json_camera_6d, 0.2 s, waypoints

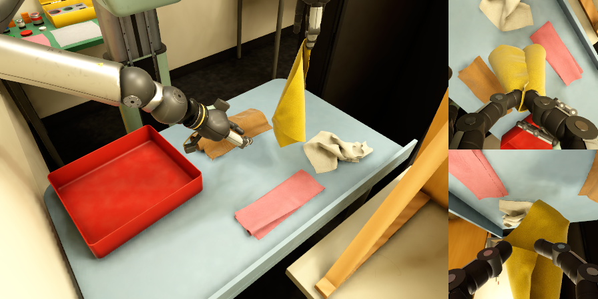R 47 -36 782, 69 23 69, -45 -61 66, 22, tips 0 -21 145, 23 102 129, 0 19 147, -23 103 129. L 194 -249 699, 6 75 66, -10 66 -74, 0, tips 0 8 146, 23 -77 145, 0 -7 148, -23 -78 145. Base. Camera 714, -2 -71 -70
{"right": {"position": [0.047, -0.036, 0.782], "rotation": [-0.568, 0.762, 0.311, -0.452, -0.605, 0.655], "gripper": 0.022, "thumb": [0.000, -0.021, 0.145], "index": [0.023, 0.102, 0.129], "middle": [0.000, 0.019, 0.147], "ring": [-0.023, 0.103, 0.129]}, "left": {"position": [0.194, -0.249, 0.699], "rotation": [0.994, 0.019, -0.111, -0.096, 0.662, -0.743], "gripper": 0.000, "thumb": [0.000, 0.008, 0.146], "index": [0.023, -0.077, 0.145], "middle": [0.000, -0.007, 0.148], "ring": [-0.023, -0.078, 0.145]}, "base": [0.000, 0.000, 0.000]}

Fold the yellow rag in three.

{"right": {"position": [0.046, -0.042, 0.786], "rotation": [-0.602, 0.717, 0.350, -0.370, -0.640, 0.674], "gripper": 0.021, "thumb": [0.000, -0.019, 0.145], "index": [0.023, 0.102, 0.129], "middle": [0.000, 0.019, 0.147], "ring": [-0.023, 0.102, 0.129]}, "left": {"position": [0.196, -0.250, 0.695], "rotation": [0.980, -0.169, 0.108, 0.192, 0.640, -0.744], "gripper": 0.000, "thumb": [0.000, -0.004, 0.140], "index": [0.023, -0.077, 0.145], "middle": [0.000, 0.012, 0.138], "ring": [-0.023, -0.078, 0.145]}, "base": [0.001, -0.001, 0.000]}
